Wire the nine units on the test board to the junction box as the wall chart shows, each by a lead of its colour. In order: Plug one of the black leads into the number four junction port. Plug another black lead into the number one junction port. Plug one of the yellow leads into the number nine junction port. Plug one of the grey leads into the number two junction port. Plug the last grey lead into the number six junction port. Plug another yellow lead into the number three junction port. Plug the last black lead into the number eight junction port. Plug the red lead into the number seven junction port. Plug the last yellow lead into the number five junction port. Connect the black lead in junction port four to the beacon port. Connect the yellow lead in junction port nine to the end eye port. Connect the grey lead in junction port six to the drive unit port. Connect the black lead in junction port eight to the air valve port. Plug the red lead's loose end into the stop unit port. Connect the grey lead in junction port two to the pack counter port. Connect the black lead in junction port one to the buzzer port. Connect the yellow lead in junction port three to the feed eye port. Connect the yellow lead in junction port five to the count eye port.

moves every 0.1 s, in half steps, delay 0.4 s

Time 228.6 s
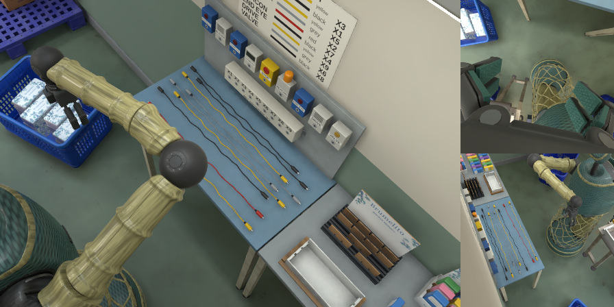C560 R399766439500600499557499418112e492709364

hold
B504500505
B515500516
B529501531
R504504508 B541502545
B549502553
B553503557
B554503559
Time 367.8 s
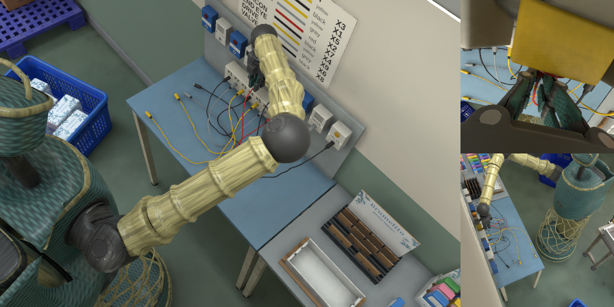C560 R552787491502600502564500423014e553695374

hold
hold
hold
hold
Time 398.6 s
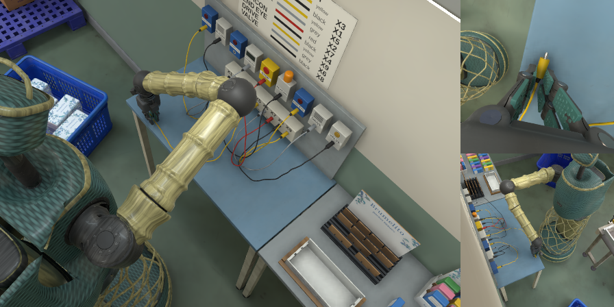C560 R447850493499600500578500563014e527728429

R500472500
R502446501e506470485
R509424502500502500500e515458474
R519402502500516500500e517442463
R529386504500534500500e516430455
R534380505500548500500e514426451
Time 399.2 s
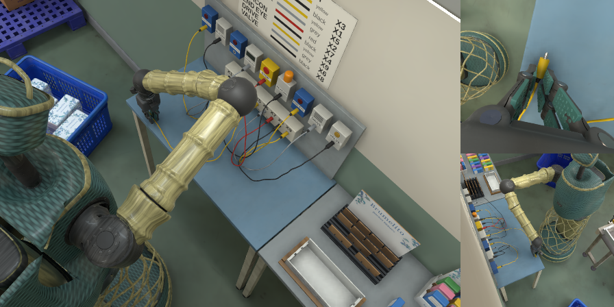C560 R447847493499600500578500563014e527726429

R534378505500558500500e507424450
R535378506501566498500e503422450
R538380509501570498500e498424449
R552390514500572500500e497432450
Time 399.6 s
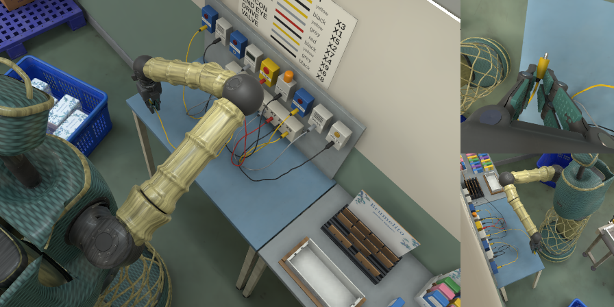C560 R451826494499600501585500552014e531714421

R570404523500574500500e500444453
R591432532502572501500e504462461
R605460540503570500500e507480473
R613486546501564498500e510498487
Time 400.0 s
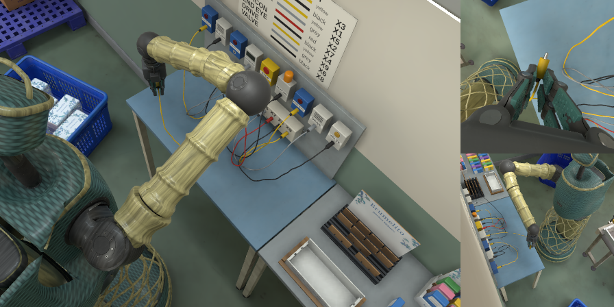C560 R459799495501600503600499507014e532697409

R615504550501558498500e508510499
R613514549501546498500e509520504
R611514548501534498500e511524508
R598512543501518498500e512528511
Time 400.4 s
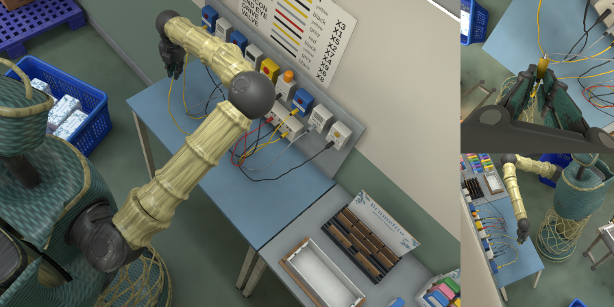C560 R479784502501600503588500453014e533688400

R578510536e510526510
R553510522502500497500e507518508
R530504513e505510504
R512502504
